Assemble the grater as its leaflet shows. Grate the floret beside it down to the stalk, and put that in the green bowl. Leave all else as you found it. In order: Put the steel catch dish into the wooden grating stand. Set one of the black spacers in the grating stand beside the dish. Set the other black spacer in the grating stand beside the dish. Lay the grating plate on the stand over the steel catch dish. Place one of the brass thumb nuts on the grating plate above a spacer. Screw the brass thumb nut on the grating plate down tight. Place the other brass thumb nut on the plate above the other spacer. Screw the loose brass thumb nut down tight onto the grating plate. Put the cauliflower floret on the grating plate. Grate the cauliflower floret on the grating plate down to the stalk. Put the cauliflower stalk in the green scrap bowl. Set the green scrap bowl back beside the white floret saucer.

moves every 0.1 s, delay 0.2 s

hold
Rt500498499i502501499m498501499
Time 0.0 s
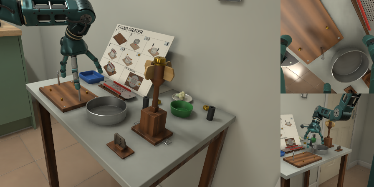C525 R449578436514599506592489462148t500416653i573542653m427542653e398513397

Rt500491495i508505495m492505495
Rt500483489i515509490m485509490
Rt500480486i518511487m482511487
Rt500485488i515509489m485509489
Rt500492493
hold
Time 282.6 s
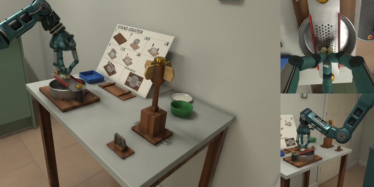C525 R429580452500600500401500483007t500488651i509505650m489506651e381543396

R515502484t499518490i483489489m521480483
R504503496t499520488i481487486m523479480
R493500508t499514492i488491492m517482486
R482500519t499515492i487491492m517482486
R477500524t499513493i489492493m516483487
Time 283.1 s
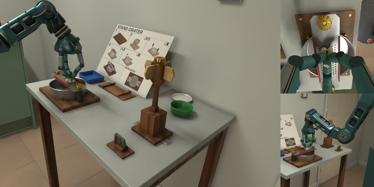C525 R435580446500600500401500483007t500488651i509505650m489506651e382544392

R479501522t499514492i488491492m517482486
R485502516t499516491i485490490m520481483
R496502505t499518490i483489488m522480481
R505503494t499518490i482488487m524479479
R514503484t499517490i482488487m525478478
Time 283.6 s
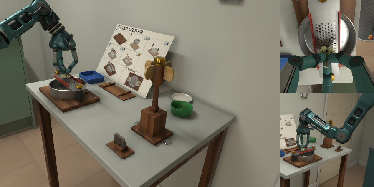C525 R427580454501600499401501483008t500488651i509505650m488507652e380543396

R521501477t499514492i488492492m517482486
R522501476t499516491i487491491m517482486
R516502482t499519489i483489488m520481483
R505502495t499521487i479487485m525479478
R494501507t499519489i482488487m522480482
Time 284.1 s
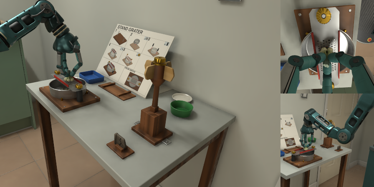C525 R435580445500600500401500483007t500488651i509505650m489506651e382544391

R483501518t499521487i480487485m524479479
R477502524t499520488i480487485m525479478
R478502523t499519489i480487486m525478478
R485501517t499518489i483489488m523479480
R496501505t499519489i481488486m525479478
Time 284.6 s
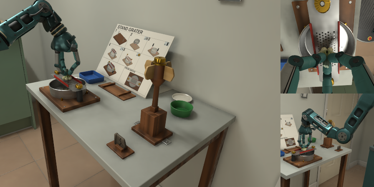C525 R429580453500600499401500483007t500488651i509505649m489506651e381543395

R506502493t499520488i480487485m526478477
R516502482t499521487i480487485m526478477
R522501477t499519489i482489488m523479480
R522500478t499516491i486491491m518482485
R516501483t499518489i483489488m520481483
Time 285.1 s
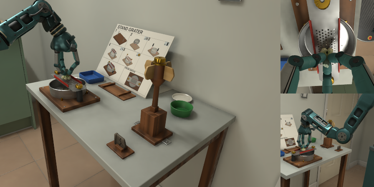C525 R431580450500600500401500483007t500488651i509505650m489506651e381543394

R504502495t499520488i480487486m523479481
R493501508t499519489i482488487m522480481
R483501519t499516491i486491491m519481485
R477501524t499518490i483489489m522480482
R478502523t499520488i481488486m524479479
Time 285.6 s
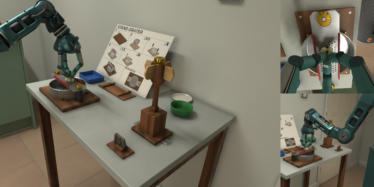C525 R434580447500600500401500483007t500488651i509505650m489506651e382544392

R484501517t499518490i482489488m523479480
R496502505t499518490i482488487m524479479
R506502494t499518489i481488486m525478478
R515503483t499519489i481488487m524479478
R521501477t499518490i484490489m520481483
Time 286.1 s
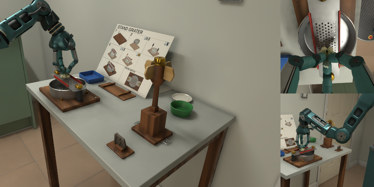C525 R428580454500600499401500483007t500488651i509505650m489506652e380543396

R521501477t499520488i481488487m522480481
R517502483t499521487i480488485m522480481
R505501496t499519489i483489488m520481484
R493501507t499521487i481488485m522480481
R483502518t499521487i480488485m523479481
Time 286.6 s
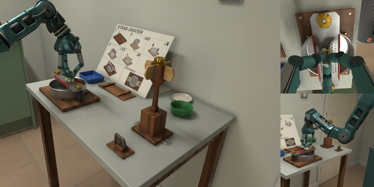C525 R436580445500600500401500483007t500488651i509505650m489506651e383544392

R478502524t499520488i480488486m524479479
R478503523t499519489i480488486m525478478
R483503517t499519488i480488486m526478476
R494504506t499520488i480488486m526478476
R507502494t499519489i483489488m523479480
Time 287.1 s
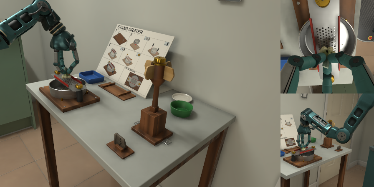C525 R428579453501600499401501483007t500488651i508505649m489507652e381543395

R517501482t499515492i487491492m518482486
R522501476t499518489i484490489m520481483
R522502477t499521487i481488486m522479481
R516501484t499521487i480487485m523479480
R504501495t499521487i480488486m523479481
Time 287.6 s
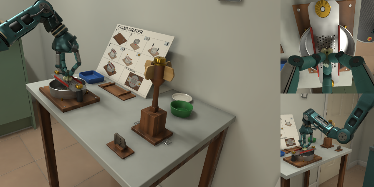C525 R434580447500600500401500483007t500488651i509505650m489506651e382544392

R494502506t499521487i480488486m523479481
R485502516t499522486i480487485m523479481
R478502523t499521487i480487485m524479479
R479497523t499517490i483489488m523479481
R483495519t499519489i480488486m526478477
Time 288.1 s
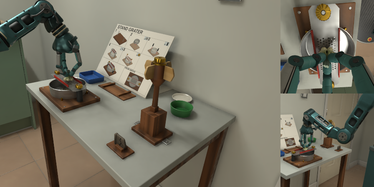C525 R431580450500600500401500483007t500488650i509505649m489507652e381543394

R491495511t499519489i483489488m523479480
R496498504t499517491i485491491m520480483
Rt499514492i488492493m517482486
Rt499514492i488492493m517482486
R501500499t499514492i489493493m516482486
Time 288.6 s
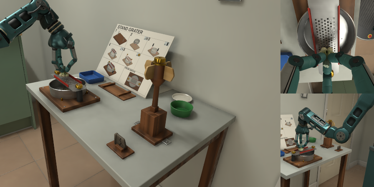C525 R426579455500600500401500483007t500488651i509505650m489506651e380542397

R505503495t499514493i489493493m516483487
R511506489t499514493i489493493m516483487
R518505481t499513493i489493493m516483487
R522502477t499513493i490493494m515483488
R520501478t499514492i489493493m514484489
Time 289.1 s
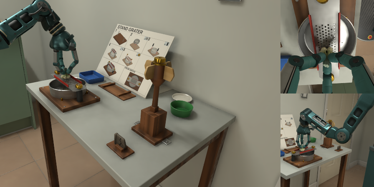C525 R430580451500600500401500483008t500487651i509505650m489506651e381543394

R515502484t499516491i486491491m516482487
R504503495t499518489i484490489m518482485
R493501508t499518489i483489488m521480483
R482501518t499518489m521480483
R477502523t499519488i482489487m522480481
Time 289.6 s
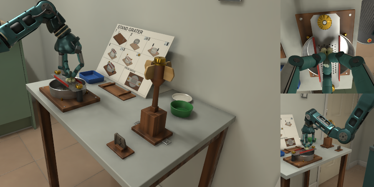C525 R435580446500600500401500483007t500488651i509505650m489506651e382544392

R479502522t499519489i481489487m523479481
R486500517t499517490i484490489m520481483
R497499504t499513493i489493493m515483488
R506501491t499514493i487492492m517482487
R517501481t499517490i485490489m520481484
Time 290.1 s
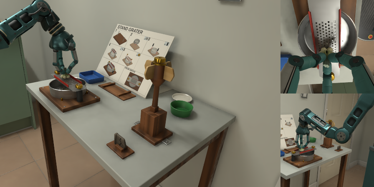C525 R427580455500600500401500483007t500488651i509505650m489506651e380543396

R522502476t499519489i482489488m522480482
R522502477t499520488i481489487m521480484
R515501484t499515491i488492492m514484489
R504502495t499515491i487492491m515483488
R493502506t499517489i484490489m517482486
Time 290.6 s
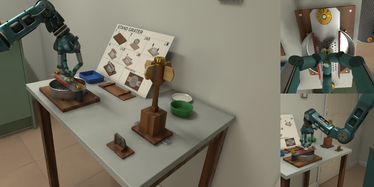C525 R435580446500600500401500483007t500488651i509505650m489506651e382544392

R484502516t499520488i481488486m521480484
R478503522t499521487i480488485m523479481
R480502522t499519489i482489487m522480482
R485500517t499514492i485491490m519481485
R495501505t499517490i483490488m522480481
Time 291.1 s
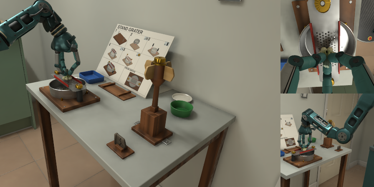C525 R430580452500600500401500483007t500488650i509505650m489507652e381543394

R505502493t499520488i480488486m524479479
R516502483t499522487i479487485m525478478
R522500478t499516491i485491491m519481484
R521500477t499517490i484490490m518482486
R515502482t499519488i481489487m520481484
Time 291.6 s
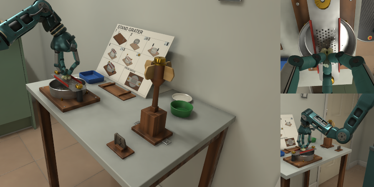C525 R432580449500600500401500483007t500488651i509505650m489506651e382543393

R505502495t499521487i479487484m524479479
R493501508t499521487i480488485m523479480
R483501519t499520488m522480481
R477501524t499519489m523479480
R478502523t498519488i480488485m525479478
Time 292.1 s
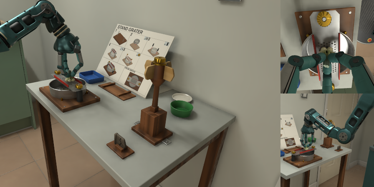C525 R434580447500600500401500483007t500488650i509505650m489506651e382544392

R483503518t498519489m525478478
R496501505t498519489i482490488m522480481
R506501493t498518489i481489486m524479479
R517501482t498521487i480488485m525478478
R522502476t498521487m523479481
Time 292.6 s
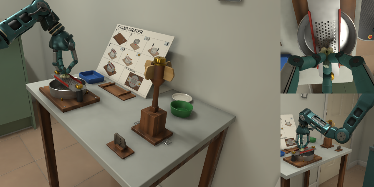C525 R428580453500600500401500483007t500488651i509505650m489506651e381543395

R522502477t498522487i479488485m523479481
R515500484t498519489i482489487m520480483
R504501495t498520488i480488486m522480482
R493502507t498521487i479488485m523479481
R483502518t498521487i480488485m523479481
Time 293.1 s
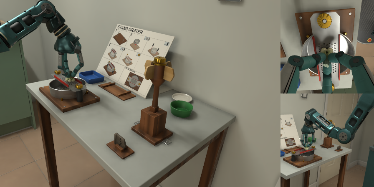C525 R436580445500600500401500483007t500488651i509505650m489506651e382544392

R477503524t498519489i480488486m524479480
R479500523t498514493i486492492m518481485
R484501517t498514492i486492491m520481483
R495502505t498516491i484490490m522480481
R505503494t498518489i482489487m524479478
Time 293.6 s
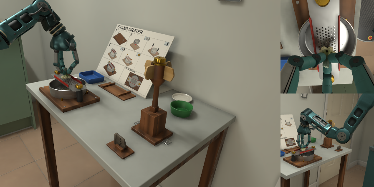C525 R428580453501600499401501483007t500488651i509505650m489507652e381543395

R515503484t498519489m524479479
R521503478t498520488m523479480
R521503478t498521487i480488486m522479480
R516501484t498519488i483490488m520481483
R504501494t498521487i480488486m523479480
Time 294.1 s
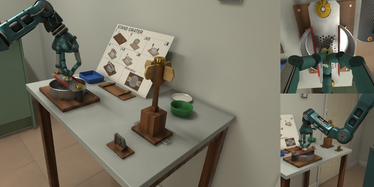C525 R433580448500600500401500483007t500488651i509505649m489506651e382544393

R493502506t498522486m523479480
R483501519t498520488i482489488m522480481
R478500524t498515492i486492492m519481485
R478498523t498517491i483490489m522480481
R483495518t498520488i481489487m525478478
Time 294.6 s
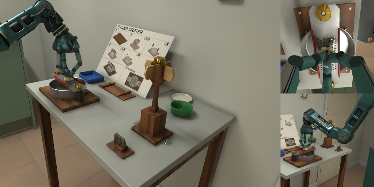C525 R431580450500600499401500483007t500488650i509505649m489507652e381543394

R492495511t498520488i482489487m523479479
R497497503t498515492i488493493m516482486
Rt498514492i489493493m515483487
Rt498514492m516482486
Rt498514492m516482486
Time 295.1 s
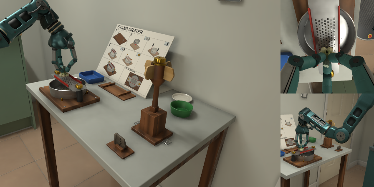C525 R426578455500600500401500483007t500488651i509505650m489506652e380542397

R500500501t498514492i489493493m516482486
R499499502498499498500t498514492m516482486
R499498502496498496500t498514492m516482486
R497498503493496493500t498514492m516482486
R496499504491495492500t498514492m516482486
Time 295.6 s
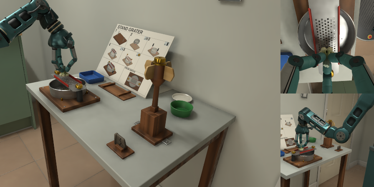C525 R426578455502600498402501482007t500488651i509505650m489506652e380542397

R496501504491496492500t498514492m516482486
R498503502493497494500t498514492m516482486
R499502501t498514492m516482486
Rt498514492m516482486
R500500500500500500500t498514492m516482486
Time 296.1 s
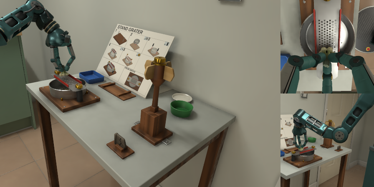C525 R425579457514598485404510475007t500488651i509505650m489506652e377541401

Rt498514492m516482486
R501501499t498514492m516482486
R505504494t498514492m517482486
R510507488t498514492m517482486
R515505483t498514492m517482486
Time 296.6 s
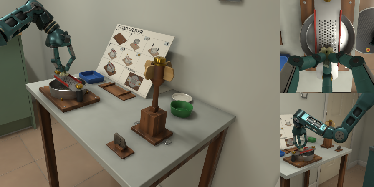C525 R426579456514598485404510475007t500488651i509505650m489506652e378541400

R519502481t498514492m516482486
R520501479t498514492i488493493m516482486
R519500480t498515492m517482486
R517496482t498515492m517482486
R513494486t498516491i486492491m518482485
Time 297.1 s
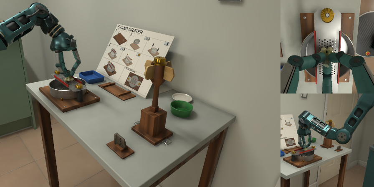C525 R433580448514598486404510475007t500488651i509505650m489506651e379543396

R500498499t498518489i483490489m521480482
R487503513t498519489i482490488m522480481
R479503523t498519489m522480482
R476501526t498514492i488493493m516483487
R477497525t498514492m516483487
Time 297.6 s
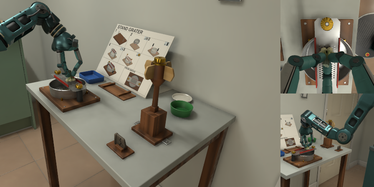C525 R433580448514598485404510475007t500488651i509505650m489506651e379543395

R481496520t498514492m516483487
R493500507t498514492m516483487
R506505494t498514492m516483487
R515506484t498514492m516483487
R519502480t498514492m516483487
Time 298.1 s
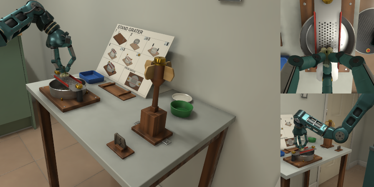C525 R427580454514598485404510475007t500488651i509505650m489506651e378542399

R520502477t498517490i485491490m517482486
R521502477t499519489i481489487m521480483
R519499480t498522487i478487484m525479479
R514496485t498522487m523479481
R501498499t498521487m523479480
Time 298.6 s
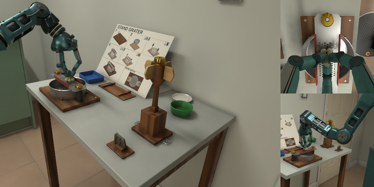C525 R435580446514598486404510475007t500488651i509505650m489506651e380543395

R487503513t498517490i482489487m520481484
R479503523t499513493i487492492m514484489
R476501525t499514492i487492492m516483487
R477497525t499514492i487492492m516483487
R481496521t499514492i487492492m516483487
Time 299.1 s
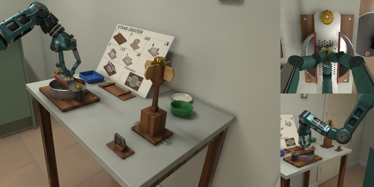C525 R432580449514598485404510475007t500488651i509505650m489506651e379543395

R493500508t499514492i487492492m516483487
R506505494t499514492m516483487
R515506483t499514492m516483487
R519502480t499514492m516483487
R519500479t499514493m516483488
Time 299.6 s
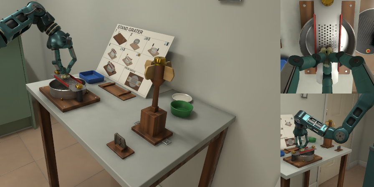C525 R429581453514598485404510475008t500488651i509505650m489506651e378542398

R519499480t499514493m516483488
R517496482t499514493m516483488
R513495486t499516491i485491490m518482486
R500498499t499514492i487492492m516483488
R487503513t499516491i485491490m517482486
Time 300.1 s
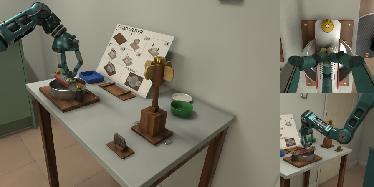C525 R437579444514598486404510475008t500488651i509505650m489506651e380544394

R479503523t499513493i489494493m513484489
R476501526t499512493m513485489
R477497525t499512493i490494494m513485490
R481497520t499512494m513485490
R493500507t499514492i487492492m515484488
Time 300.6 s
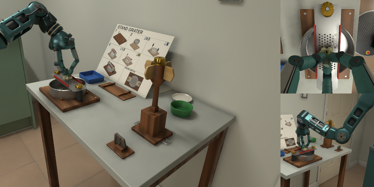C525 R429580452514598485404510475008t500488651i510506650m489506651e379543397

R506506493t499513493i488493493m514484489
R515506484t499513493m514484489
R519502480t499513493m514484489
R520503477t499515491i485491490m516483487
R521503478t499517490i482489488m518482486
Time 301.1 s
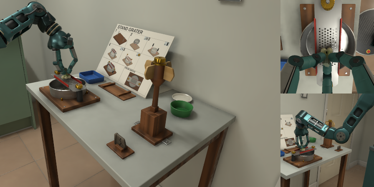C525 R429580452514598486404510475008t500488651i510506651m489506651e378542398

R519500480t499519488i480488485m521481483
R514495485t499520488i479487484m520481484
R501498499t499517490i482489487m519482485
R487503513t499516491i484490489m517483487
R479504522t499514492i486491490m515484488
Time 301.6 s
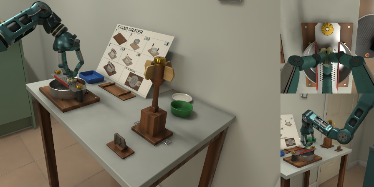C525 R437579443514598486404510475007t500488651i509505650m489506651e380544393

R477501525t499514492m515484488
R478497525t499514492m515484488
R479495522t499517490i482489488m519482485
R487496513t499515492i485491490m516483488
R495498505t499515492m516483488
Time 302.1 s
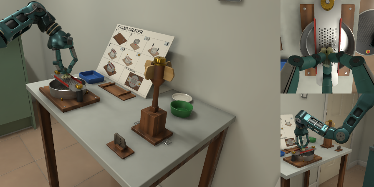C525 R426579455514598485404510475007t500488651i509505650m489506651e378542400

Rt499515492m516483488
Rt499515492i485491490m516483488
Rt499514492m516484488
Rt499514492i485491491m515484488
R503502497t499514492i486492491m515484488
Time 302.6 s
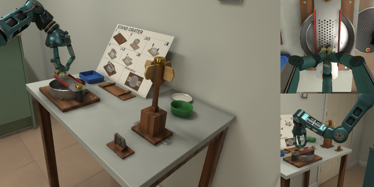C525 R425578457514598485404510475007t500488651i509505650m489506651e377541401

R508506491t499514492m515484488
R513507485t499513493m514484489
R517505481t499513493m514484489
R519503479t499514492i485491490m515484488
R521503477t499517490i482489487m517483487
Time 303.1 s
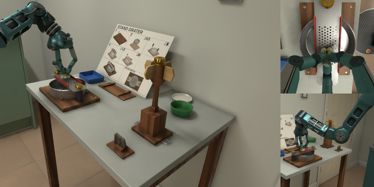C525 R428580453514598486404510475008t500488651i510506650m489506651e378542399

R520501479t499519489i479487485m521481484
R517496482t499520487i478487483m522481482
R508497492t499520487i478487483m522481482
R493501507t499520488m522481482
R482503519t499515492i484490489m516484488
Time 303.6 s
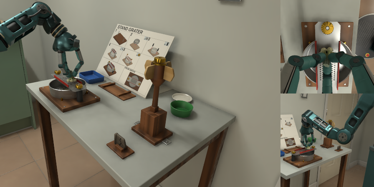C525 R437579443514598486404510475007t500488651i509505650m489506651e380544393

R477502525t499514492m515484489
R477499525t499515492m516484489
R478496524t499515492i484491490m516484488
R486498514t499514492i485491490m516484488
R499503501t499514492m515484488
